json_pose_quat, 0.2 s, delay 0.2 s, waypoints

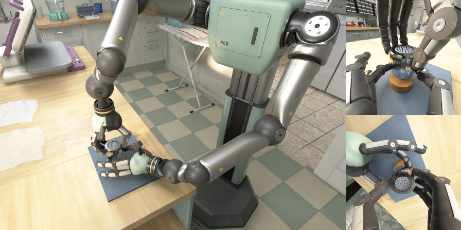R 655 -147 99, 0 -1 -100, 76 -64 0, 58, tips 0 -40 145, 23 28 147, 0 36 147, -23 27 147. L 652 -140 58, 30 -95 -11, -95 -30 -1, 43, tips 0 31 145, 23 -77 145, 0 -30 146, -23 -79 144. Base. Camera 911 363 619, -60 -54 -59, -67 74 1
{"right": {"position": [0.655, -0.147, 0.099], "rotation": [0.003, 0.907, 0.422, -0.003], "gripper": 0.058, "thumb": [0.000, -0.040, 0.145], "index": [0.023, 0.028, 0.147], "middle": [0.000, 0.036, 0.147], "ring": [-0.023, 0.027, 0.147]}, "left": {"position": [0.652, -0.140, 0.058], "rotation": [0.391, 0.600, -0.441, 0.541], "gripper": 0.043, "thumb": [0.000, 0.031, 0.145], "index": [0.023, -0.077, 0.145], "middle": [0.000, -0.030, 0.146], "ring": [-0.023, -0.079, 0.144]}, "base": [0.000, 0.000, 0.000]}

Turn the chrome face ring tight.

{"right": {"position": [0.654, -0.147, 0.098], "rotation": [0.002, 0.970, 0.242, -0.004], "gripper": 0.039, "thumb": [0.000, -0.023, 0.142], "index": [0.023, 0.020, 0.145], "middle": [0.000, 0.028, 0.146], "ring": [-0.023, 0.019, 0.144]}, "left": {"rotation": [0.392, 0.600, -0.441, 0.541], "gripper": 0.029, "thumb": [0.000, 0.008, 0.138], "index": [0.023, -0.078, 0.145], "middle": [0.000, 0.005, 0.132], "ring": [-0.023, -0.078, 0.145]}, "base": [0.000, 0.000, 0.001]}
